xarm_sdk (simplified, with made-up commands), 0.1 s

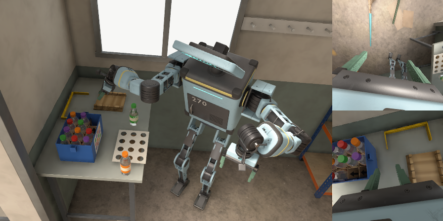R 345 -600 218, 30 -44 -85, -83 -56 0, 44. L 529 307 377, 0 0 -100, 0 -100 0, 110. Base. Camera 1255 354 1255, -66 -35 -66, -53 85 7
right.set_servo_cartesian([344.7, -599.6, 218.0, -179.9, -32.1, -56.3])
right.set_gripper_position(340)
left.set_servo_cartesian([529.0, 307.4, 376.5, 179.9, 0.0, 0.1])
left.set_gripper_position(850)
base.move(0.0, 0.0, 0.0)

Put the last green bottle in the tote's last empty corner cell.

right.set_servo_cartesian([343.6, -597.8, 218.1, -180.2, -31.4, -55.7])
right.set_gripper_position(363)
left.set_servo_cartesian([528.3, 307.5, 376.9, 179.9, 0.0, 0.1])
